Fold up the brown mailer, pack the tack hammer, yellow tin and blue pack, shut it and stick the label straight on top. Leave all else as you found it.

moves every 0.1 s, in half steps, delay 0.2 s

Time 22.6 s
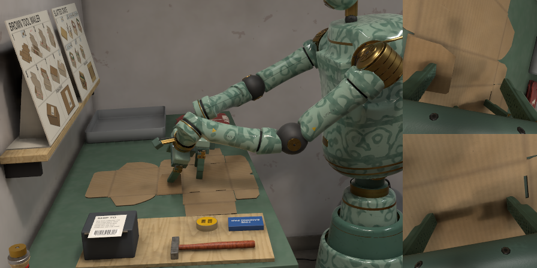C516 R489661684485599500494499600109e540601741 L468646661463572559497436576100e559616626

L498474478
L499466461
L500472448
L509482443496500498500
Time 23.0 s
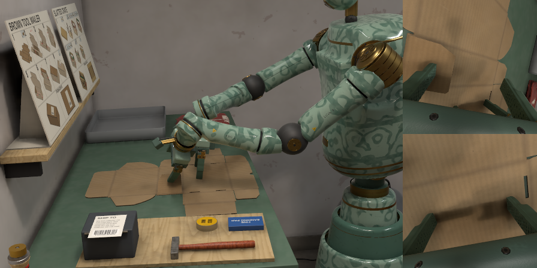C516 R489661684485599500494500600109e540601741 L468642657463572559497435576100e559616625

L524492440492502495500
L555500440483504492500
L580502443475506490500
L595504448469506489500e543540501
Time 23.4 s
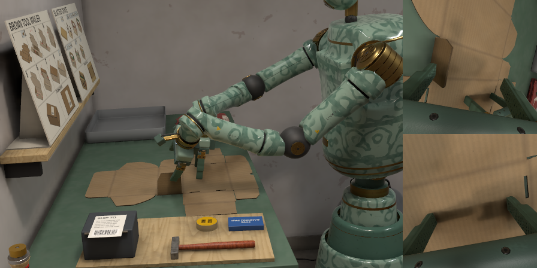C516 R489661684486599500494500600109e541601741 L475639644466577555496441580100e561620620

L599508455468506487500
L595516471467504485500e545536493
L592524485464504484500e545532458
L589530499464504484500e542524424
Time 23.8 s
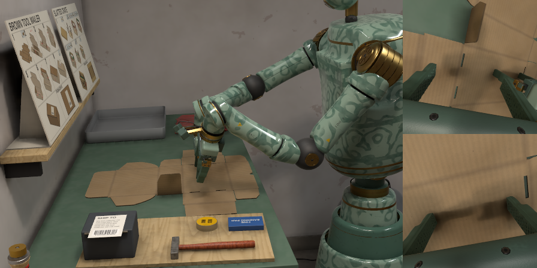C516 R489661684485599500494500600109e541601741 L496640635474590536495462592100e572628619

L587536507465504486500e534510403
L582544510470504486500e525494400
L573552511475504487500e516486412
L555558506485502491500e521492440
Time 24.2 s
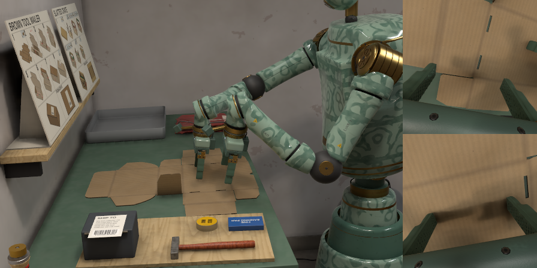C516 R489661684485599500494500600109e541601741 L516646636482598511495487599100e580631601

L536558501e527502464
L515538502e517504482
L503516501
hold
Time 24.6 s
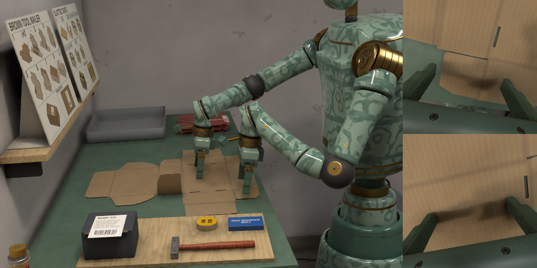C516 R489661684485599500494499600109e540601741 L525657637486599504495495600100e584631592

hold
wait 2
L494504499
L492506498
hold
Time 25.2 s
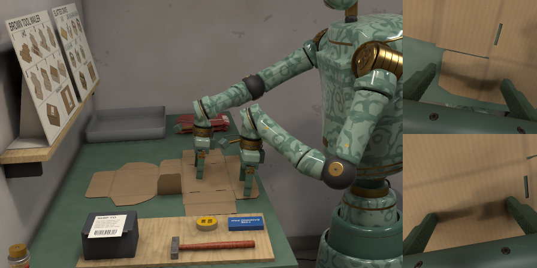C516 R489661684485599500494499600109e540601741 L525657637486599505495494600100e584631592

hold
hold
L497504499
L499508498
L499512498
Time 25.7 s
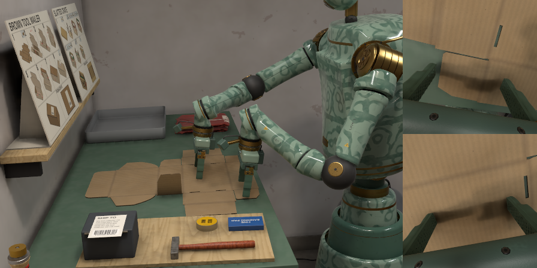C516 R489661684485599500494499600109e540601741 L524658637486599505495494600100e584631592

L499512498
L498512501
L498512501
L497510499
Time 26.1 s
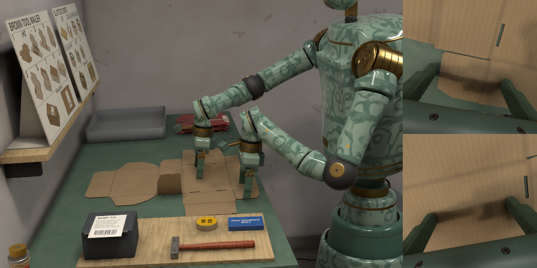C516 R489661684485599500494499600109e540601741 L525660637486599505495494600100e585632593

L496508498
L497502499
hold
hold
